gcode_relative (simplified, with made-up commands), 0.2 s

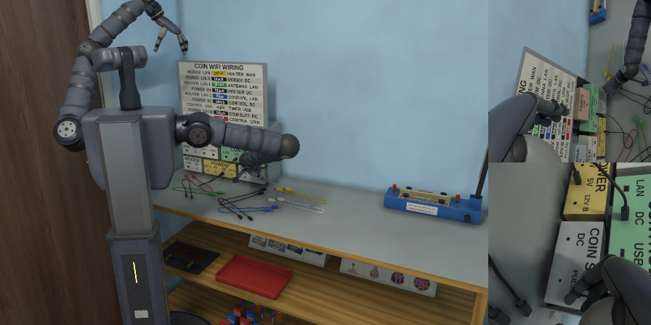R 490 -459 835, 34 -62 -71, 88 48 0, 13, tips 15 27 124, 15 67 125, 6 43 74, -10 41 65, -21 39 59. L 423 -94 1450, 15 16 -97, -13 98 15, 96, tips 15 12 123, 21 -106 124, 4 -106 125, -13 -107 122, -28 -104 102. Base. Camera -1350 -373 1599, 94 -1 -35, -2 -100 -3

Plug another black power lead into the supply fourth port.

T1 G91 G1 X0.0 Y-0.2 Z-5.5 A0.4 B0.3 C0.0 S13.0
